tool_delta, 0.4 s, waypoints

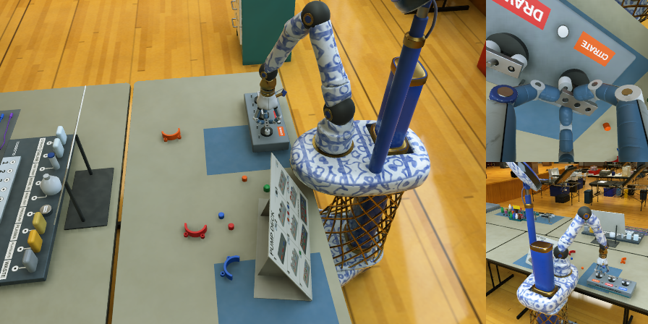R 83 1263 1430, -1 100 -7, 9 -7 -99, 21, tips 0 -19 132, 16 8 133, -17 8 133. Base. Camera 2166, -1 73 69, 100 1 0

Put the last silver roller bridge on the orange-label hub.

R500500516500500500485t500501499i489499494m511499494 B500500500
